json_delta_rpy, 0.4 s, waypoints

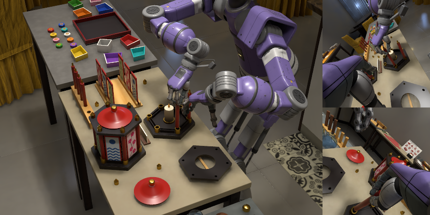R 409 153 143, 6 -2 -100, 94 35 5, 5, tips 16 35 124, 23 51 124, 6 59 125, -10 43 56. L 415 364 223, 1 0 -100, -36 93 0, 96, tips 15 12 123, 21 -106 124, 4 -106 125, -13 -107 122. Base. Camera 1036 1502 1270, -30 -73 -61, -92 39 -2

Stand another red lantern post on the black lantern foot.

{"right": {"position": {"x": -2.5, "y": -0.2, "z": -26.6}, "grip": 0.00, "thumb": {"thumb_x": -1.5, "thumb_y": 10.9, "thumb_z": -3.6}, "index": {"index_x": -0.4, "index_y": -3.1, "index_z": -0.4}, "middle": {"middle_x": -0.2, "middle_y": -9.2, "middle_z": -4.2}, "ring": {"ring_x": 0.0, "ring_y": -0.5, "ring_z": 0.1}}, "left": {"position": {"x": -0.1, "y": 0.1, "z": -0.3}}, "base": {"forward": -0.1, "left": 0.1, "turn_left": 0.0}}
